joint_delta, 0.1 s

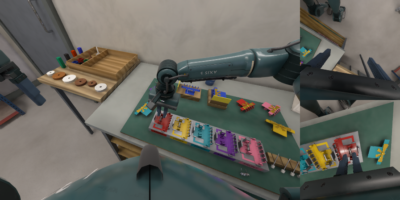R joints 98 24 -106 106 -86 76 -78, 409 -53 914, 0 1 -100, 38 93 1, 14. L joints 3 113 18 124 121 -94 38, 310 343 1105, 0 0 -100, 0 100 0, 110. Torso joints 381. Base. Head 0 46. Camera 110 0 1310, 70 0 -72, 0 -100 0

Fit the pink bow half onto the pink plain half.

R528543508517527519520540 L499501501500501500500500 B500500500 E500500
